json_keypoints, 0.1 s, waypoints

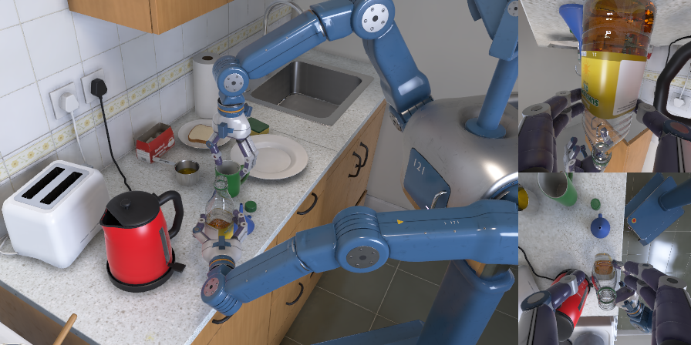R 570 -221 272, -2 2 -100, -74 67 2, 55, tips 0 -37 145, 12 35 146, -12 36 147. L 607 -173 141, -18 -98 1, 98 -18 0, 64, tips 0 45 145, 12 -36 146, -12 -36 147. Camera 765 667 942, -23 -76 -61, -97 26 4
{"right": {"points": [572.2, -222.4, 391.9, 598.2, -245.9, 271.2, 542.4, -195.3, 272.8], "thumb": [0.0, -37.0, 145.4], "index": [11.5, 35.3, 146.4], "middle": [-11.5, 35.7, 146.8]}, "left": {"points": [628.8, -55.1, 140.7, 648.4, -180.7, 141.6, 565.8, -165.5, 141.4], "thumb": [0.0, 45.1, 144.8], "index": [11.5, -35.6, 146.3], "middle": [-11.5, -36.5, 146.6]}}

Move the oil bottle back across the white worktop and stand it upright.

{"right": {"points": [606.8, -183.5, 420.3, 634.8, -209.6, 300.3, 580.1, -156.9, 300.2], "thumb": [0.0, -38.0, 145.3], "index": [11.5, 36.1, 146.4], "middle": [-11.5, 36.0, 146.8]}, "left": {"points": [629.7, -54.0, 143.0, 642.6, -178.4, 142.9, 573.6, -165.8, 142.2], "thumb": [0.0, 18.6, 140.3], "index": [11.5, -14.1, 141.5], "middle": [-11.5, -16.1, 141.4]}}
